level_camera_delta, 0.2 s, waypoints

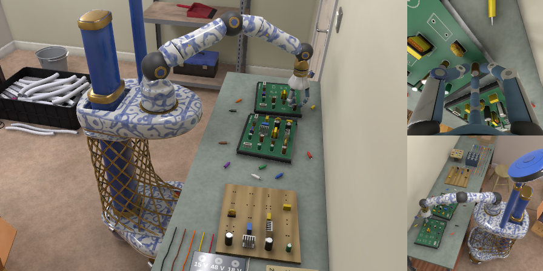R 417 884 1394, 1 100 0, 19 0 -98, 22, tips 0 -19 146, 16 9 146, -17 10 146. Base. Camera 940, 0 61 79, 100 0 0

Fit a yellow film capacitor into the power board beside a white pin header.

R499482497501499500500t500501500i500499500m500500500 B500501500
